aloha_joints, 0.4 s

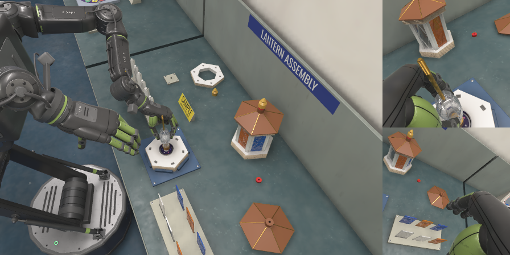R joints 1 126 22 123 107 -60 46, 400 -285 1201, 0 0 -100, 100 0 0, 96, tips 15 -12 123, 21 106 124, 4 106 125, -13 107 122, -28 104 102. L joints 79 17 -102 99 35 -65 113, 510 -54 893, 5 -35 -94, -99 -14 0, 28, tips 15 -25 124, 23 -68 126, 5 -68 125, -10 -43 56, -22 -42 51. Torso joints 444. Base. Camera 547 -664 1731, 6 60 -80, 100 -10 0
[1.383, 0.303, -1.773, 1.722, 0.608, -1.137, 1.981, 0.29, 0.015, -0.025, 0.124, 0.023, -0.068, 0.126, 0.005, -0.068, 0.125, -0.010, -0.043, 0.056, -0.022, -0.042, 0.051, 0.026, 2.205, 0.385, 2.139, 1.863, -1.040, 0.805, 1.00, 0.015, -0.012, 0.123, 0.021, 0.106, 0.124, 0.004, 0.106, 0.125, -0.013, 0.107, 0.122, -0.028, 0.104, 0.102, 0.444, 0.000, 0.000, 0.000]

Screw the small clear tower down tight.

[1.415, 0.350, -1.808, 1.705, 0.672, -0.933, 1.799, 0.14, 0.018, -0.052, 0.115, 0.021, -0.052, 0.121, 0.005, -0.055, 0.120, -0.010, -0.043, 0.056, -0.021, -0.041, 0.051, 0.026, 2.205, 0.384, 2.142, 1.861, -1.038, 0.808, 1.00, 0.015, -0.012, 0.123, 0.021, 0.106, 0.124, 0.004, 0.106, 0.125, -0.013, 0.107, 0.122, -0.028, 0.104, 0.102, 0.445, 0.000, 0.000, 0.000]
